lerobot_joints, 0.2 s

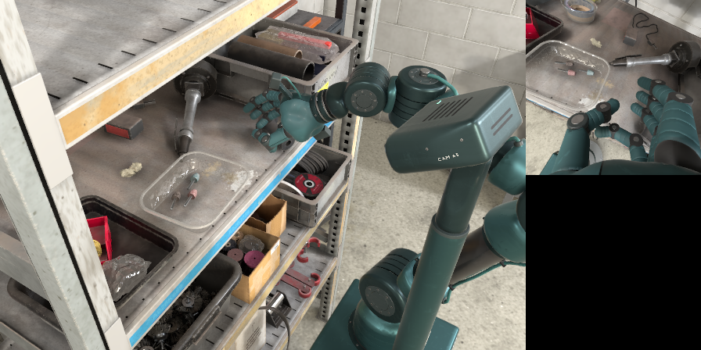R joints 14 -34 120 -29 37 75, 350 59 105, 80 20 -57, 39 -89 24, 21, tips 0 0 139, 35 43 147, 12 43 147, -12 36 147, -35 -21 120. Camera -109 738 688, 42 -64 -65, -84 -55 0
{"j1.pos": 14.1, "j2.pos": -33.6, "j3.pos": 120.5, "j4.pos": -29.2, "j5.pos": 37.2, "j6.pos": 74.9, "grip.pos": 17, "thumb_x.pos": 0.0, "thumb_y.pos": -0.2, "thumb_z.pos": 139.2, "index_x.pos": 34.5, "index_y.pos": 42.8, "index_z.pos": 146.7, "middle_x.pos": 11.5, "middle_y.pos": 42.8, "middle_z.pos": 146.7, "ring_x.pos": -11.5, "ring_y.pos": 36.1, "ring_z.pos": 146.7, "little_x.pos": -34.5, "little_y.pos": -21.3, "little_z.pos": 119.7}

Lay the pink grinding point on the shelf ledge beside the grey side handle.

{"j1.pos": 13.6, "j2.pos": -30.4, "j3.pos": 117.8, "j4.pos": -34.2, "j5.pos": 40.0, "j6.pos": 69.8, "grip.pos": 17, "thumb_x.pos": 0.0, "thumb_y.pos": -0.2, "thumb_z.pos": 139.2, "index_x.pos": 34.5, "index_y.pos": 42.9, "index_z.pos": 146.8, "middle_x.pos": 11.5, "middle_y.pos": 42.9, "middle_z.pos": 146.8, "ring_x.pos": -11.5, "ring_y.pos": 36.2, "ring_z.pos": 146.7, "little_x.pos": -34.5, "little_y.pos": -22.2, "little_z.pos": 114.7}
